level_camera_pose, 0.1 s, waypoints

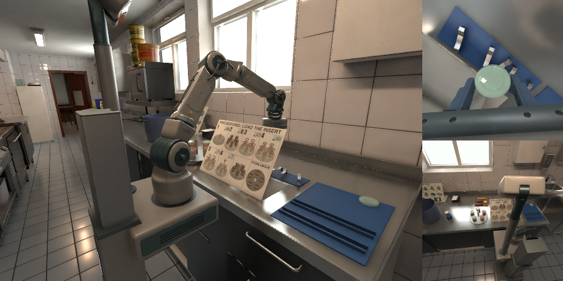R 308 265 962, 0 100 0, 100 0 -10, 57. Base. Camera 429, -1 25 97, 100 3 0
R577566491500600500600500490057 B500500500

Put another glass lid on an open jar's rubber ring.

R558562514500600500600500495049
